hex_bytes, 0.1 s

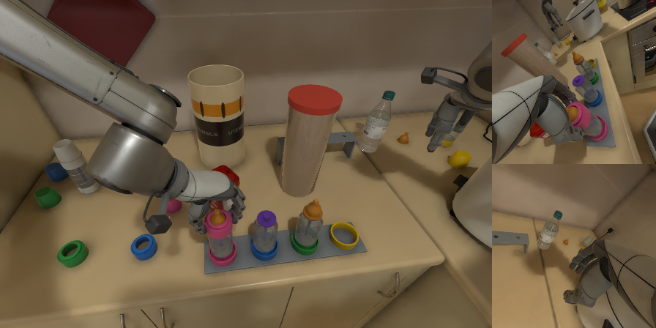R 426 322 441, 0 100 0, 61 0 80, 45, tips 14 20 134, 26 81 136, 7 82 135, -11 44 71. L -56 413 281, 0 100 0, -85 0 -52, 48, tips 13 -18 134, 26 -81 135, 7 -82 134, -12 -46 60. Base. Head -8 42. Camera 546, 0 67 74, 100 0 0

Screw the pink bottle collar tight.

8008008008008008009038008008008008008008008008008008008008077F57D8800800800AFB7E68D984D80D79981A807794824800800800800800800800800
